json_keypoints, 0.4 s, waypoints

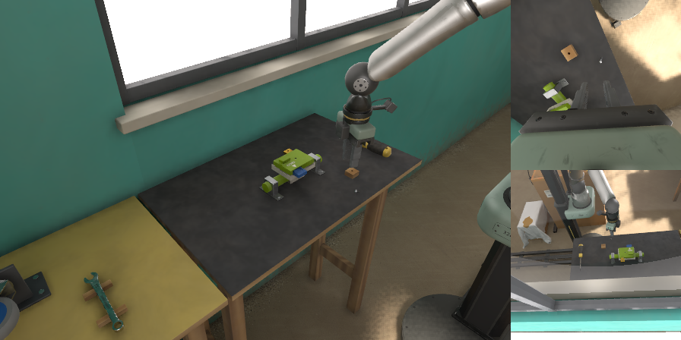R 283 -393 971, 0 0 -100, 40 92 0, 29. Camera 975 65 1513, -51 -64 -58, -77 64 -3
{"arm": {"points": [282.9, -392.4, 1091.3, 272.8, -415.2, 971.4, 292.2, -370.4, 971.2]}}

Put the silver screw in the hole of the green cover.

{"arm": {"points": [271.8, -375.8, 1048.3, 253.3, -391.4, 928.3, 289.4, -358.7, 928.3]}}
